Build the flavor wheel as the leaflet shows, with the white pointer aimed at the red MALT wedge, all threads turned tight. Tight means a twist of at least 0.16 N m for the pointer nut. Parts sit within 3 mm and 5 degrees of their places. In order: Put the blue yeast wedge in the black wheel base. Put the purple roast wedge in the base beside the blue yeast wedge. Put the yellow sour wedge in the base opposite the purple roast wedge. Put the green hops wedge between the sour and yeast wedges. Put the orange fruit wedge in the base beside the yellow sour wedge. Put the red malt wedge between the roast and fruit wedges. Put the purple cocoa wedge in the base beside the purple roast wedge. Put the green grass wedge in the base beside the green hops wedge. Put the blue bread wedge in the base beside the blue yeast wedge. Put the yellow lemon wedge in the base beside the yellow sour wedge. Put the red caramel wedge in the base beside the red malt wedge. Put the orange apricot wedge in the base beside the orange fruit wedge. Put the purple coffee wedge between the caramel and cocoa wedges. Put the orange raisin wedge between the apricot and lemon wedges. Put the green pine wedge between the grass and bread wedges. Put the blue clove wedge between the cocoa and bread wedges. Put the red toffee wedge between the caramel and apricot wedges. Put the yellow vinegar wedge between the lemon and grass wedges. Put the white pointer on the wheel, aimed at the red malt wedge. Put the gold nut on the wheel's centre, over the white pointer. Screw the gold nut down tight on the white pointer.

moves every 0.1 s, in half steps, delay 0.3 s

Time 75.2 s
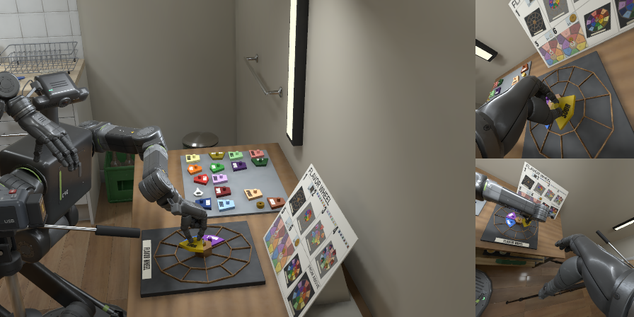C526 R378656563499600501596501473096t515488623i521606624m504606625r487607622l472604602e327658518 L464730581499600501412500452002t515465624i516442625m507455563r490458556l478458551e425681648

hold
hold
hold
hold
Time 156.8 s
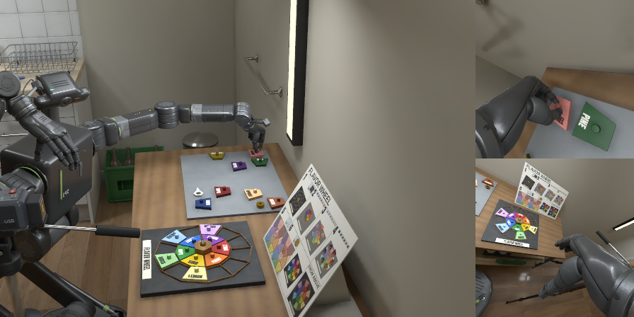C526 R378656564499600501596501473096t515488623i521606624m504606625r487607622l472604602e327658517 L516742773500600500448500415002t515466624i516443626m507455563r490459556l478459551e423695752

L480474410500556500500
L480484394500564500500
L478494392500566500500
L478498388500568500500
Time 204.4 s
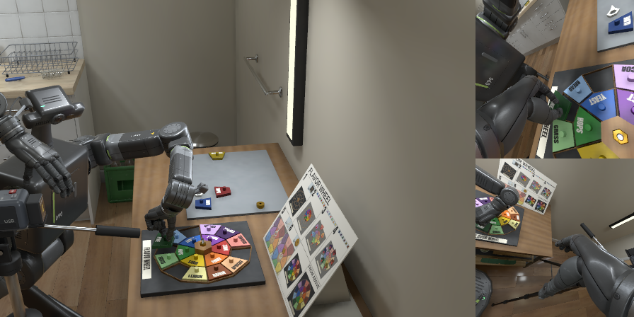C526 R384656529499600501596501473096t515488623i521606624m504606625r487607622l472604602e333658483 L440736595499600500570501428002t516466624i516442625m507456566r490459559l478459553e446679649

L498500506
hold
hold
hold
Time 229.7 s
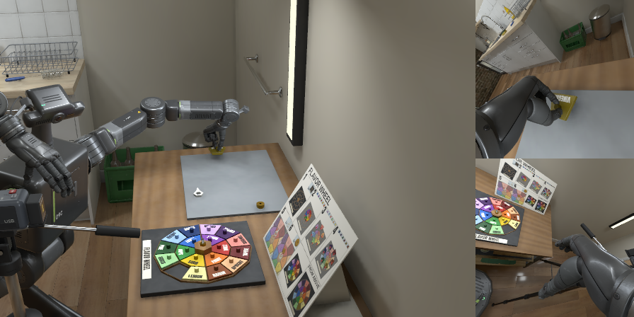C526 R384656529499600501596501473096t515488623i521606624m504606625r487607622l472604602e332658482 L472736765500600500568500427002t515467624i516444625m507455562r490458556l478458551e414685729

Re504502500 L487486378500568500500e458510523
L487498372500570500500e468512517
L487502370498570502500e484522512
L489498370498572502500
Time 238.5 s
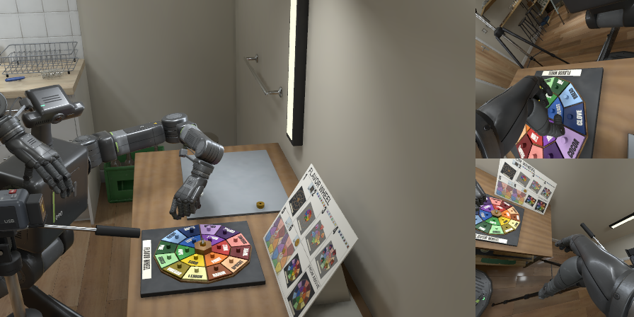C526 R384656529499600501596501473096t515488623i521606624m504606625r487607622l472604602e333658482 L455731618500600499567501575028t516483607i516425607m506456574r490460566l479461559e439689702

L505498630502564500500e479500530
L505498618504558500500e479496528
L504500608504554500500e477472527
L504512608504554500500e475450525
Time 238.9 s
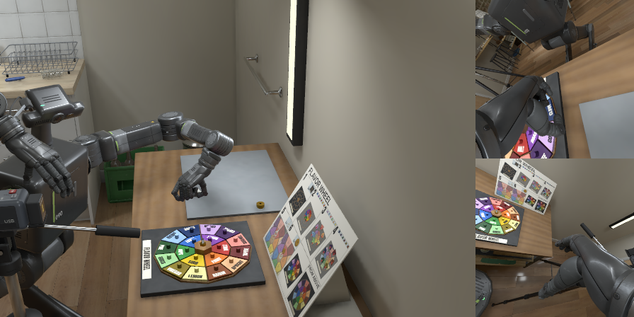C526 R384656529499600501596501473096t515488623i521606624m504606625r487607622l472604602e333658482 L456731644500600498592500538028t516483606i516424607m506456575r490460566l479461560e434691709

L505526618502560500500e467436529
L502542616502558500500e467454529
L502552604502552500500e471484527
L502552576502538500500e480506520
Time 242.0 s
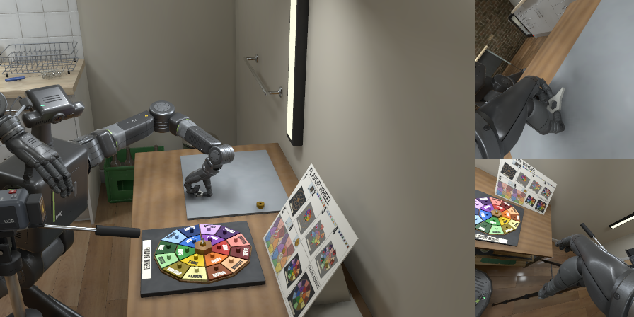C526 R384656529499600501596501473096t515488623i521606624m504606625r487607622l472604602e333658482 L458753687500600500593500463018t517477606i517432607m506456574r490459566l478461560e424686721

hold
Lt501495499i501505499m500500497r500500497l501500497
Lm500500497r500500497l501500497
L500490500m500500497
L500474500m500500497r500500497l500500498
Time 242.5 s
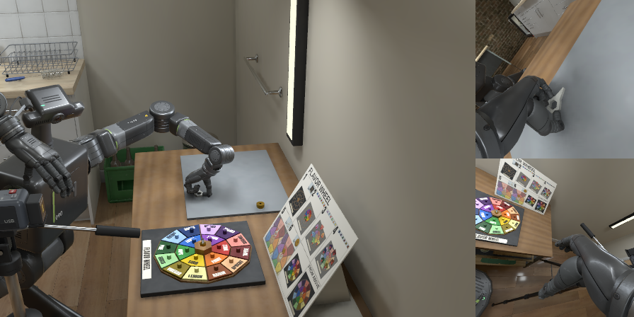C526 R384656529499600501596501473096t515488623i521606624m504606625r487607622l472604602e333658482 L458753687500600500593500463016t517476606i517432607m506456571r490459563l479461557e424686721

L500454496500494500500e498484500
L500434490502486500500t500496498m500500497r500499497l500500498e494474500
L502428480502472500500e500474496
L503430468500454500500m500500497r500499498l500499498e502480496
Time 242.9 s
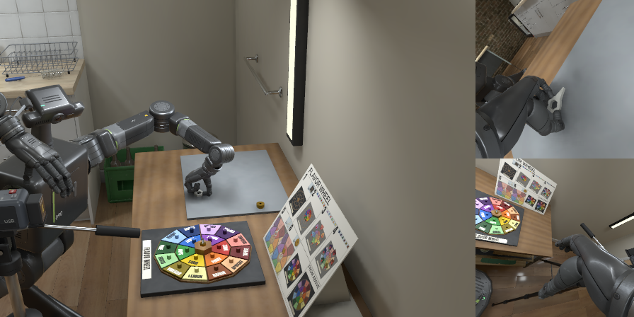C526 R384656529499600501596501473096t515488623i521606624m504606625r487607622l472604602e333658482 L458751687500600500593500463016t517475607i517433608m506456568r490460561l479461555e424685721

L503452458500440502500e504490496
L505474454500432500500m500499498r499499498l500499499e502496498
L505492452500430500500e498500502
L505500452500430500500e494502508
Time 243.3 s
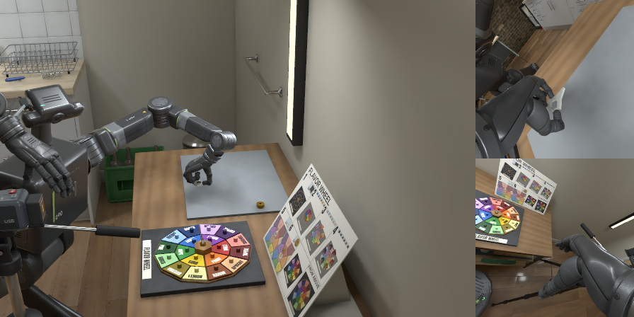C526 R384656529499600501596501473096t515488623i521606624m504606625r487607622l472604602e333658482 L459737683500600500599500486016t517475607i517432608m506456564r490459557l479460552e424680720

L505500452498428500500r500499499l500499499e490504512
L505500452498428500500e484504516
L503498452498428498500e480504520
Re498498502 L503498452500430498500e478502520
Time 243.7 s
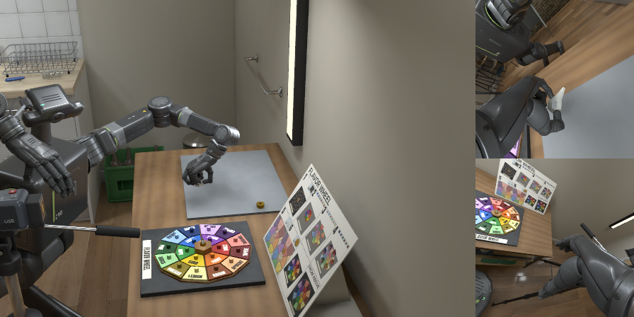C526 R384656529499600501596501473096t515488623i521606624m504606625r487607622l472604602e332658482 L460736674500600501596500527017t517475607i517432608m506455563r490458556l478459551e424680720

L503498452500430498500e476504521
L505500452500430500500e474506523
L505498450498428498500e472504523
L505498452498428498500
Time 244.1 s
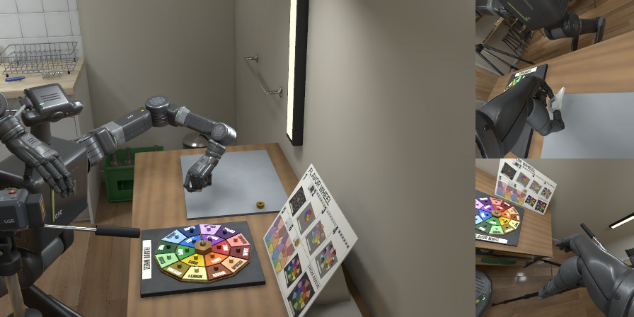C526 R384656529499600501596501473096t515488623i521606624m504606625r487607622l472604602e332658482 L461736665500600501573500569017t517475607i517432608m506455563r490457556l478458550e420681723

L503500452500428498500
L503500452500430498500
L505500450500430498500
L505498450498430498500
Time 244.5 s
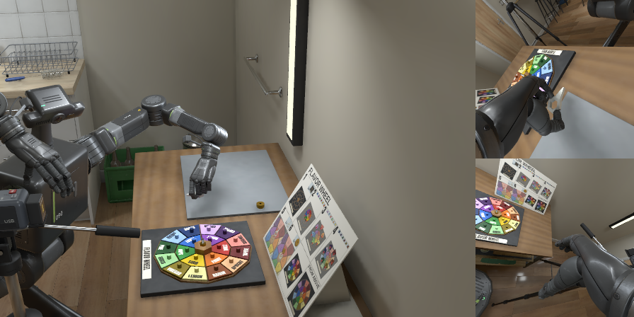C526 R384656529499600501596501473096t515488623i521606624m504606625r487607622l472604602e332658482 L462736655499600501532500595016t517475607i517432608m506455563r490457556l478458550e416681727

L505498452498428498500
L503498452500428498500e506490494
L503498452500428498500e518488484
L505498450500428498500
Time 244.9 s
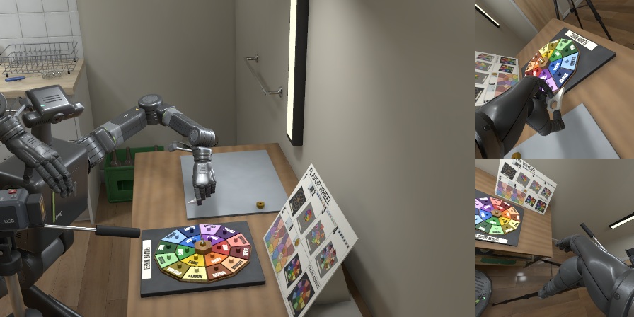C526 R384656529499600501596501473096t515488623i521606624m504606625r487607622l472604602e332658482 L463736646499600501485499599016t517475607i517432608m506455563r490457556l478458550e414681729

L507498450498428500500
L505498450498428500500
L505498452500428498500
L505498452500428498500
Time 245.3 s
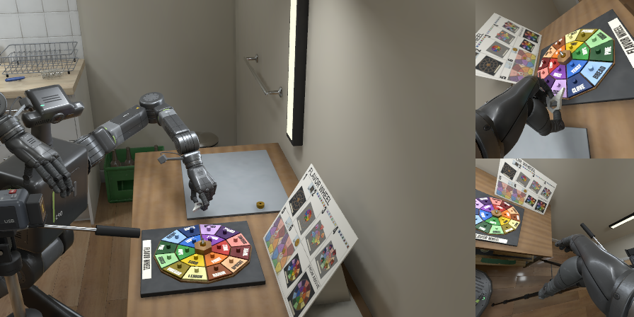C526 R384656529499600501596501473096t515488623i521606624m504606625r487607622l472604602e332658482 L464736636500600501441499581016t517475607i517432608m506455563r490457556l478458550e416678726

L507498450500428498500e560456405
L505498450500428500500e556454395
L505498450500428500500e552460385
L505498452500428500500e545474383
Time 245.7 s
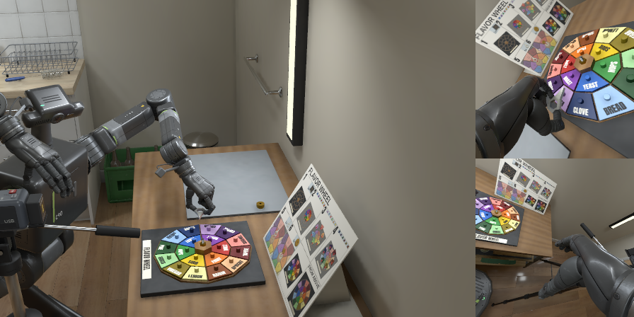C526 R384656529499600501596501473096t515488623i521606624m504606625r487607622l472604602e332658482 L465736627500600500410500544016t517475607i517432608m506455563r490457556l478458550e426671713

L505498454500428500500e537480383
L505498454500428498500e529484383
L505498452500428498500e524492385
L505498452500430500500e514492386
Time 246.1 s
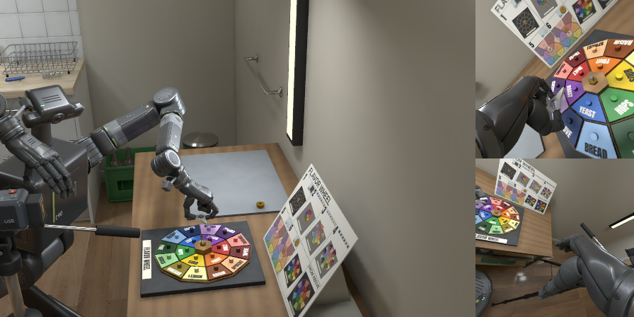C526 R384656529499600501596501473096t515488623i521606624m504606625r487607622l472604602e332658482 L466736617499600500400499497016t517475607i517432608m506455563r490457556l478458550e436664692

L503498452500430500500e506494392
L505498454500430500500t499497499i501506497e502504394
L505500456500430500500
L505500456500434500500
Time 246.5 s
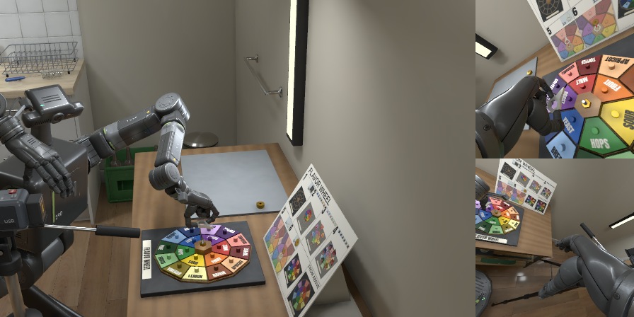C526 R384656529499600501596501473096t515488623i521606624m504606625r487607622l472604602e332658482 L467736606500600500416500445016t517475607i517432608m506455563r490457556l478458550e441661664

L501502464500444500500
L501504474500458500500
L500504486500476500500
L500502496
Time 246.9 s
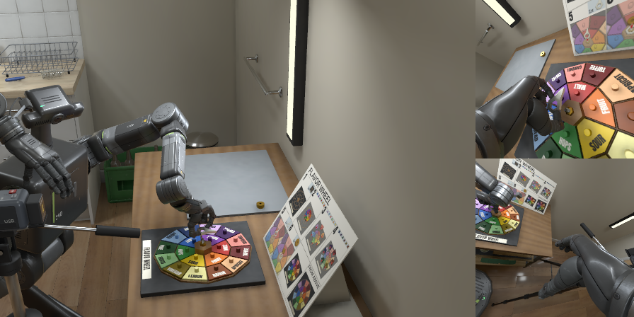C526 R384656529499600501596501473096t515488623i521606624m504606625r487607622l472604602e332658482 L468736598499600500445500416017t517475607i518433608m506455563r490457556l478458550e441664650

hold
hold
hold
hold
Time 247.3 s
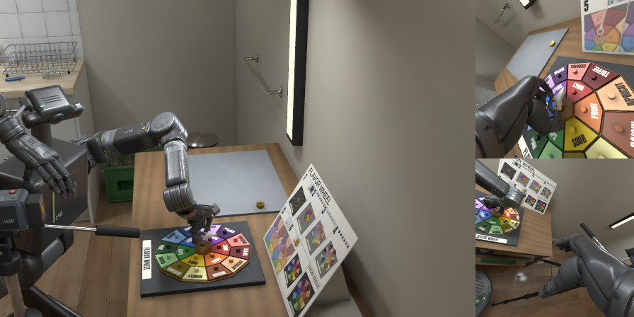C526 R384656529499600501596501473096t515488623i521606624m504606625r487607622l472604602e332658483 L469737594499600501463500407017t517475607i518433608m506455563r490457556l478458550e441668643

L498498504
hold
hold
hold
L500504498498496498500
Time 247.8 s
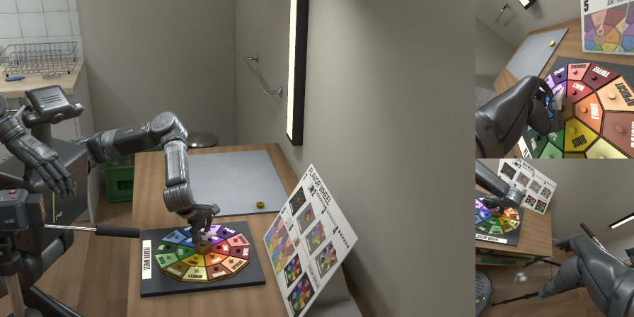C526 R384656529499600501596501473096t515488623i521606624m504606625r487607622l472604602e332658482 L469737594499600500463500407017t517475607i518433608m506455563r490457556l478458550e441668643

L502510496498494498500
L500518496
L500520500
L498520502
L498516502t500497499i500504499
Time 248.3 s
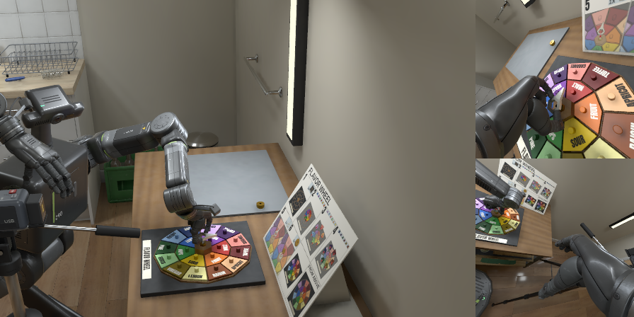C526 R384656529499600501596501473096t515488623i521606624m504606625r487607622l472604602e332658482 L469738593500600500465500406017t517475607i518433608m506455563r490457556l478458550e441668642

L498512502t500499500i500502500
L498510502t500501500i500499500
Lt500502500
Lt500502499i500498499
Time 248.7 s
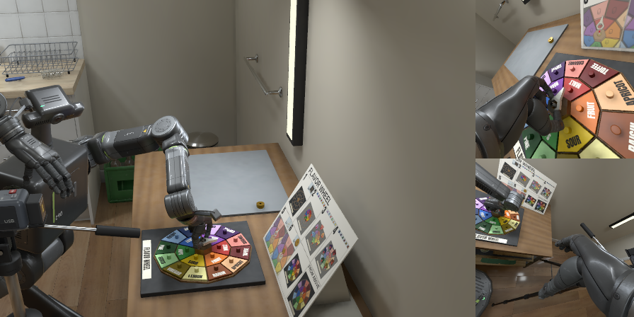C526 R384656529499600501596501473096t515488623i521606624m504606625r487607622l472604602e332658482 L469742593500600500465500406017t517475607i517433608m506455563r490457556l478458550e442671642

Lt500503500i500498500
L500496502t499505500i499494500m500500502r500501502l500501501
L500486502m500501506l500501503
L498474502m500502507r500500505l501502506e494482500
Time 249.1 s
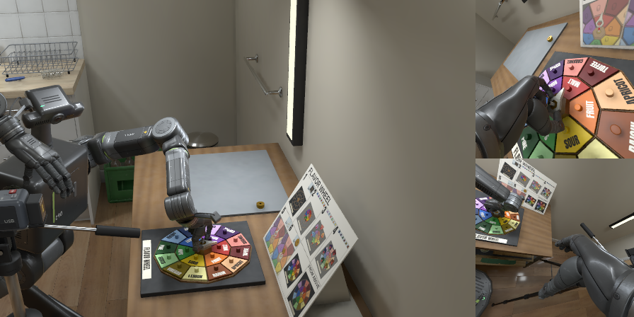C526 R384656529499600501596501473096t515488623i521606624m504606625r487607622l472604602e332658482 L469744593500600500465500406020t517478607i517430608m506455563r490457556l478458550e442672641

L498458504m500501507r500501504e492474502
L498450504m500500505r500501506l501500502e492472504
L500454502t500499500m500499504l500500502e492478502
L498470502r500501503l501501502
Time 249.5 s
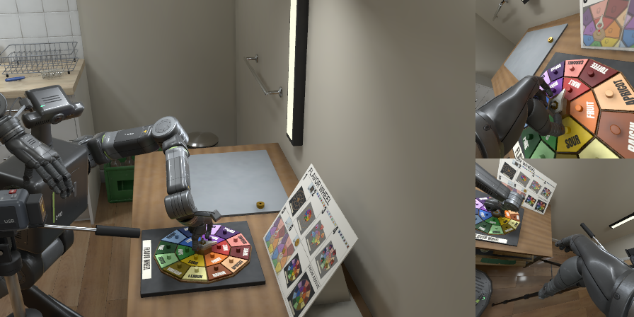C526 R384656529499600501596501473096t515488623i521606624m504606625r487607622l472604602e332658482 L469742593500600500465500406026t516482607i516425608m506457568r490458559l478460554e442670642

L498484502m500500501r500500502l501501502
Ll500500502
Lr500500501
hold
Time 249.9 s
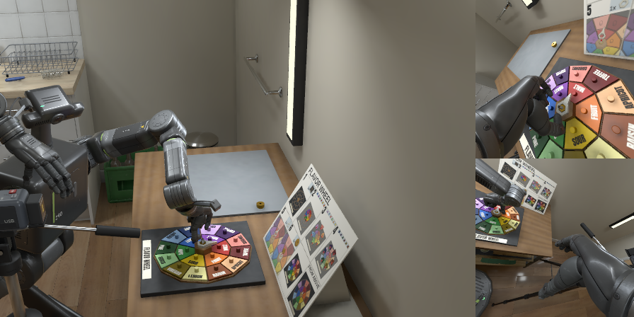C526 R384656529499600501596501473096t515488623i521606624m504606625r487607622l472604602e333658483 L469734593500600500465500406026t516481607i516425608m506456574r490460565l479461558e440666642

hold
Lt501501501i500499502m500500501
Lt501505508i500493510m499499512
Lt501515515i501481516m498487534
Lt499524514i505475512m499456546
Lt500524507i507481505m501443535
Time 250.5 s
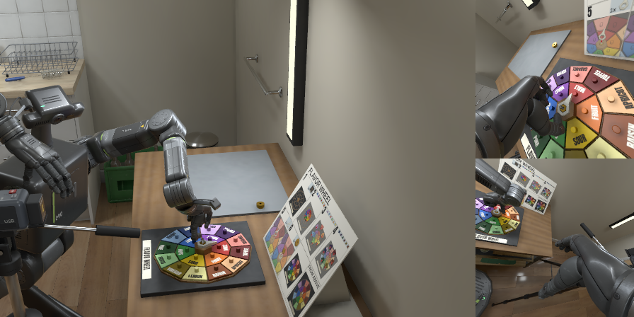C526 R384656529499600501596501473096t515488623i521606624m504606625r487607622l472604602e333658483 L469733593500600500465500406026t516481607i516424608m506457574r490460566l478461559e440666642

Lt500514501m502456514
Lt499505500i503497500m501477501
Lt498502500
hold
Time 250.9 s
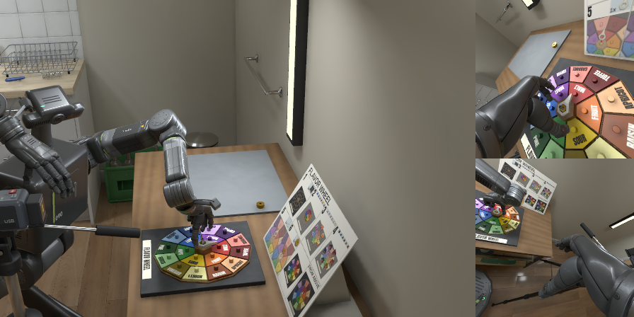C526 R384656529499600501596501473096t515488623i521606624m504606625r487607622l472604602e333658483 L469733593500600500465500406084t516506624i521397625m505417624r490460566l478461559e440666642

L504494508t500491501i500505501m500506500
L513488524t500485501i500511501m500512500
L529484549500498500500t500486501i500510500m500512500
L550486581t500489500i500506499m500512500
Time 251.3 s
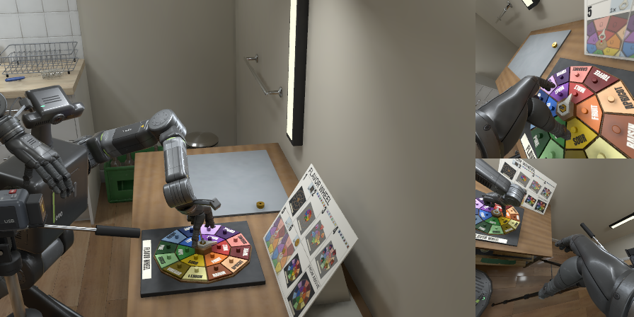C526 R384656529499600501596501473096t515488623i521606624m504606625r487607622l472604602e333658483 L469733593500600500465500406096t515511623i523395625m506394625r490460566l478461559e440666642

L566490607t500488500i500507499m500512500e510494582
L575496620500498500500t500487500i500510500m500512500e508498588
L575498622t500490500i500511500m500512500e504500582
L577498622500496500500t500498500i500511500m500505500e500504580
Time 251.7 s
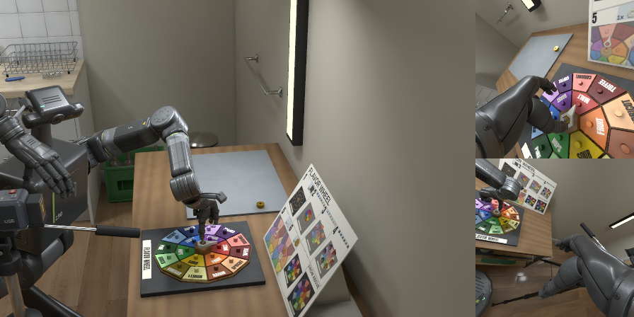C526 R384656529499600501596501473096t515488623i521606624m504606625r487607622l472604602e333658483 L474731601500600500466500406072t515495625i523408626m506408625r490460566l478461559e441665650

L577496622t500498500i500504500m500504500e498504570
L575496622t500502500m500501500
L575502624502498498500t500496499i500501499m500504499r500500499l501500499
L575506624502496498500t500499500i500502500m501501500r500500501l501500500
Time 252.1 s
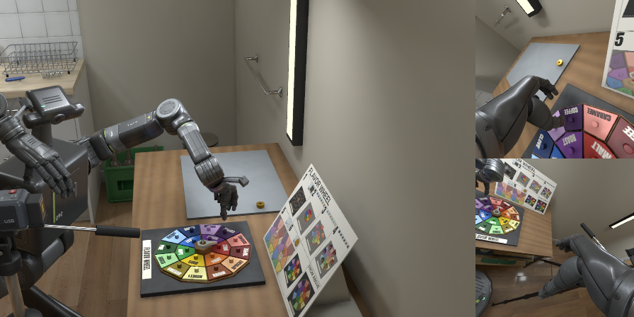C526 R384656529499600501596501473096t515488623i521606624m504606625r487607622l472604602e332658482 L492731627500600499468499405046t515483625i523422626m506422625r490460566l478461559e442665670

L573520616t500497500m500501500r499500500e501526540
L562536601500498500500t499500500r500500501
L548544575i500501500
L527542543t500501500e508542514
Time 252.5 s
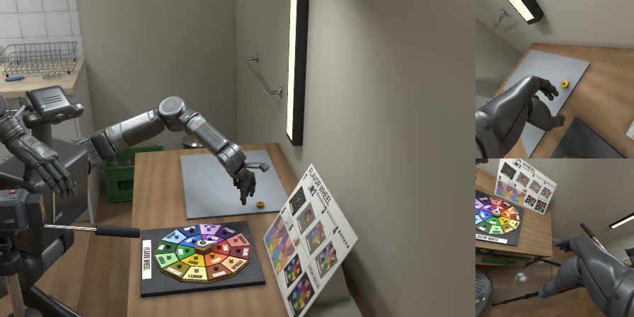C526 R384656529499600501596501473096t515488623i521606624m504606625r487607622l472604602e332658482 L507732651500600500469500405042t515481624i523424625m506425625r490460566l479461559e442669681

L510526518e506530510
L500512506500498498500
hold
hold
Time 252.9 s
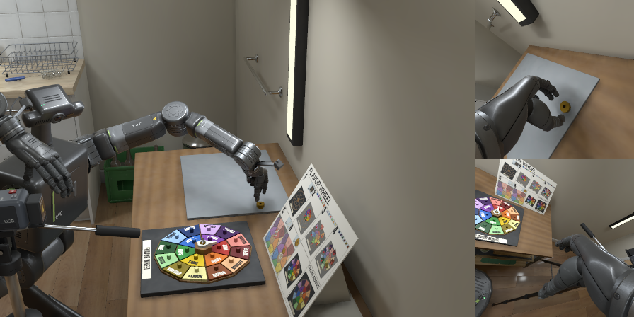C526 R384656529499600501596501473096t515488623i521606624m504606625r487607622l472604602e332658482 L515739664499600500470500405042t515481624i523424626m506425625r490460566l479461559e443674683

hold
hold
hold
L500500498
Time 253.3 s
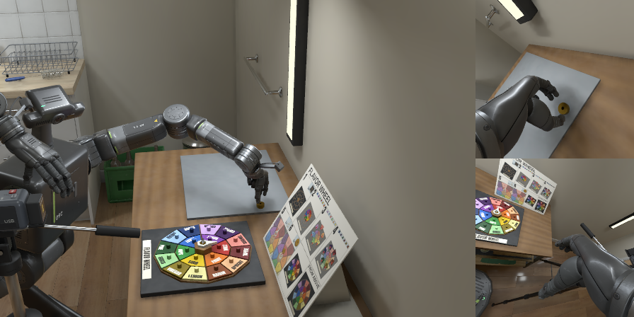C526 R384656529499600501596501473096t515488623i521606624m504606625r487607622l472604602e332658482 L515740665500600500471500404042t515481624i523425626m506425625r490460567l479461559e443676684

hold
L498498498
hold
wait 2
L500508500t500499500i501502500m500501500
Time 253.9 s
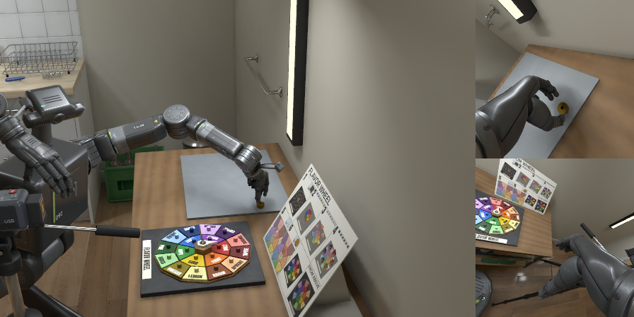C526 R384656529499600501596501473096t515488623i521606624m504606625r487607622l472604602e332658482 L515741664500600500471500404042t515481624i523425626m506425625r490460567l479461559e443676684

L500518500t500496500i500503500m500502500r500500499
L500528500500502500500t500498500i500502500
L500528500t500496500i500502500m500502500
L498524500t500499500i500503500
L498516500t500496500i500506500m501505500
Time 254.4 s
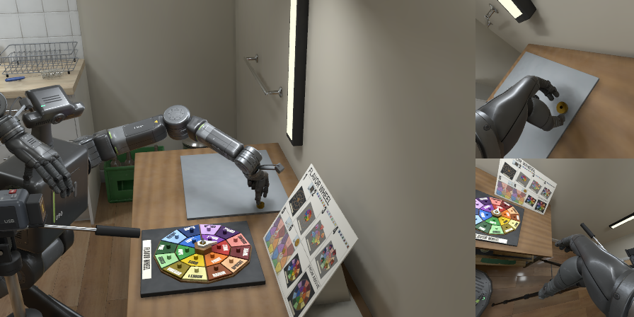C526 R384656529499600501596501473096t515488623i521606624m504606625r487607622l472604602e332658482 L516743664500600500470500404038t515479624i524427626m506427625r490460566l479461559e444678684

L498508500t500496500
Lt500495500i500506500m500505500
Lt500496500i500506500m500505500
Lt500496500i500506500m500505500
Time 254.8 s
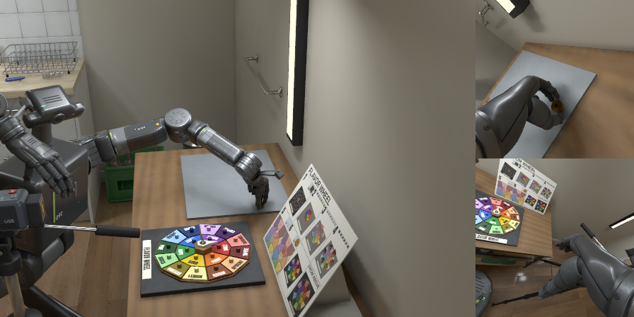C526 R384656529499600501596501473096t515488623i521606624m504606625r487607622l472604602e332658482 L516747664500600500470500405033t515477624i524430626m506429625r490460566l479461559e444680683

Lt500497499i500502499m500501499
Lt501491498i499502499m500502499r500500498l500500498
Lt501486496i499504498m499504498r500500497
L498488502i499505498r500500497l501500497
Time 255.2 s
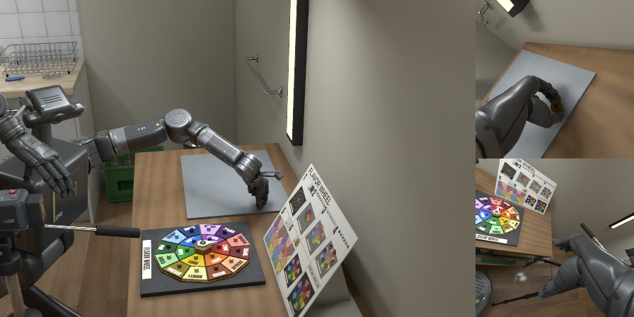C526 R384656529499600501596501473096t515488623i521606624m504606625r487607622l472604602e332658482 L516748664500600500470500405024t515474625i524436626m507434626r490460566l479461559e444680683

L498472502t501487497i499507498m500507498r500500497
L494450494r500500497l501499497
L484432480498498500500r500500497e494466496
L465426455r500500497l500500498e492458492
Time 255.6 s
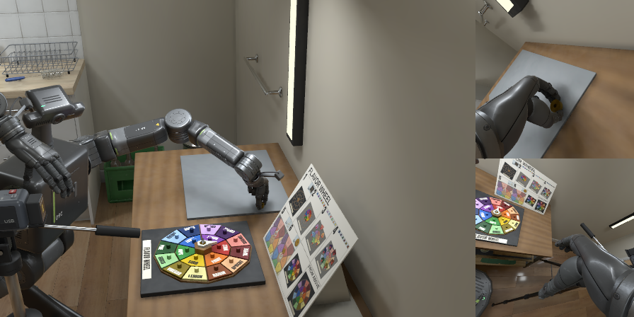C526 R384656529499600501596501473096t515488623i521606624m504606625r487607622l472604602e332658482 L516747664500600500470500405022t515471624i524436625m506434625r490460563l479461557e444679684

L446430427500496500500r500499497l500500498e494454478
L430450403502496500500e495464466
L426472394500494500500e501474456
L422492390500494500500r499499498l500499499e505484448
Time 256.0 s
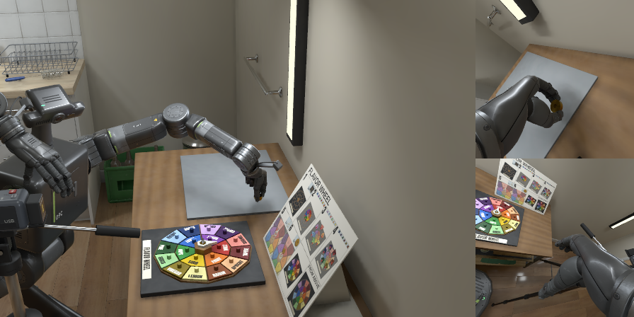C526 R384656529499600501596501473096t515488623i521606624m504606625r487607622l472604602e332658482 L513737660500600499471499404022t515472624i523437625m507434625r490460560l479460554e443674684

L422498390500494502500
L422496388500496502500e500482428
L420498388498494502500r500498499l500499499e496476422
L420498388500494500500e488468412
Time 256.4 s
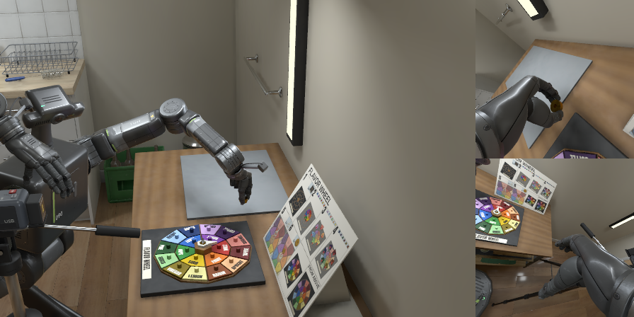C526 R384656529499600501596501473096t515488623i521606624m504606625r487607622l472604602e332658482 L497730638501600500474500403022t515472624i523437625m507434625r490459557l479460552e443668673

L420498390500494500500e486474404
L422498392500494500500e484484406
L426498398e486498414
L436502413498496502500e488508426
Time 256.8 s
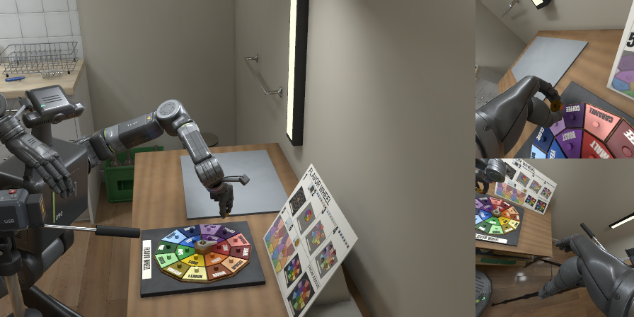C526 R384656529499600501596501473096t515488623i521606624m504606625r487607622l472604602e332658482 L482730616501600500478500402022t515472624i523437625m507434625r490457556l478458551e441663656

L455504437e491510444
L473504467e493506468
Le498502486
L496498500
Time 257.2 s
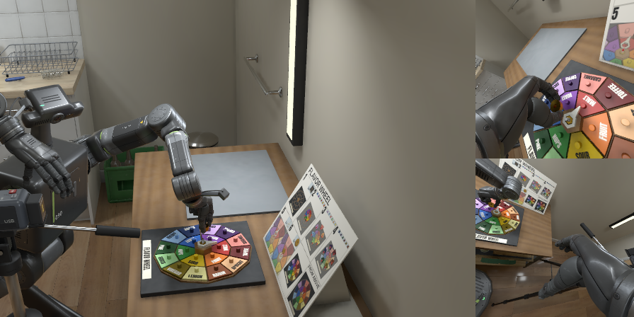C526 R384656529499600501596501473096t515488623i521606624m504606625r487607622l472604602e332658482 L469730598501600500481500402022t515472624i523437625m507434625r490457556l478458551e439662644

hold
hold
hold
L504498500
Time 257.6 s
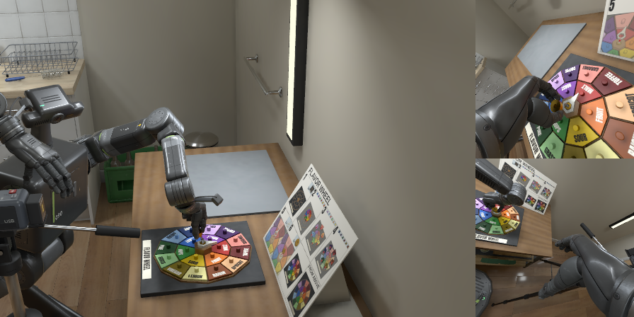C526 R384656529499600501596501473096t515488623i521606624m504606625r487607622l472604602e332658482 L466731593500600500481500402022t515472624i523437625m507434625r490457556l478458551e438663640

L508500500
L512500500
L512500502
L510500502
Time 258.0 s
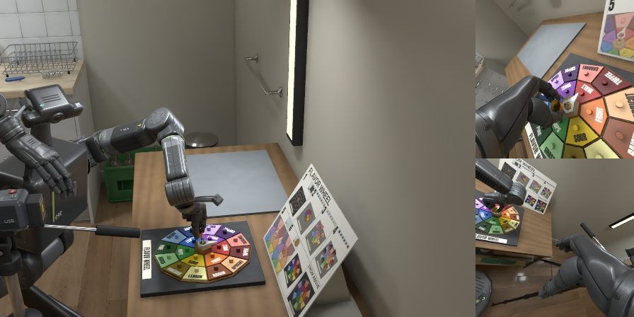C526 R384656529499600501596501473096t515488623i521606624m504606625r487607622l472604602e332658482 L466731593500600499481499402022t515472624i523437625m507434625r490457556l478458551e439664640

L508500500
L506500500
L504502502
L500504502
